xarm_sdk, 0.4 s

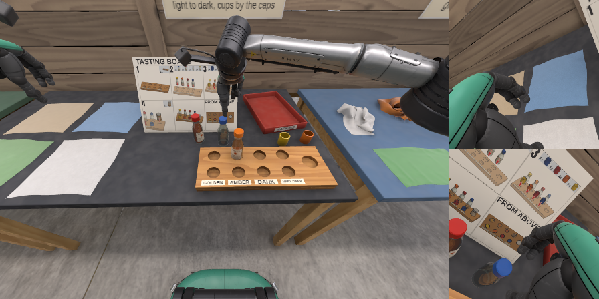R 589 -1 185, -1 0 -100, 100 0 -1, 50, tips 15 14 124, 24 79 125, 6 79 125, -10 41 66, -21 39 59. L 522 456 277, 17 7 -98, -89 -42 -18, 56, tips 15 -11 124, 24 -82 125, 6 -82 125, -10 -41 66, -21 -39 60. Base. Head 0 38. Camera 152 0 449, 68 0 -73, 0 -100 0
right.set_servo_cartesian([588.9, -1.1, 185.0, -179.7, 0.1, 90.1])
right.set_gripper_position(443)
right.move_thumb(14.8, 14.2, 124.0)
right.move_index(23.8, 79.2, 125.5)
right.move_middle(5.8, 79.4, 125.5)
right.move_ring(-9.8, 40.6, 66.5)
right.move_little(-21.1, 38.7, 59.4)
left.set_servo_cartesian([522.0, 456.4, 277.2, -169.5, -0.2, -65.0])
left.set_gripper_position(492)
left.move_thumb(14.9, -11.5, 124.4)
left.move_index(23.8, -82.0, 125.3)
left.move_middle(5.8, -82.1, 125.4)
left.move_ring(-10.0, -40.5, 66.1)
left.move_little(-21.4, -39.1, 59.7)
base.move(0.0, 0.0, 0.0)
head.move(-0.1, 38.1)

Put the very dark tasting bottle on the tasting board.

right.set_servo_cartesian([602.9, 6.9, 163.9, -180.1, 0.0, 90.1])
right.move_thumb(14.7, 14.3, 124.0)
right.move_index(24.1, 79.6, 125.4)
right.move_ring(-9.9, 40.7, 66.5)
right.move_little(-20.8, 38.6, 59.4)
left.set_servo_cartesian([522.1, 456.3, 277.2, -169.5, -0.2, -65.1])
left.set_gripper_position(490)
left.move_thumb(14.9, -11.8, 124.4)
left.move_index(23.8, -82.2, 125.3)
left.move_middle(5.8, -82.2, 125.3)
left.move_ring(-10.1, -40.6, 65.9)
left.move_little(-21.0, -39.2, 60.1)
base.move(0.0, 0.2, 0.0)
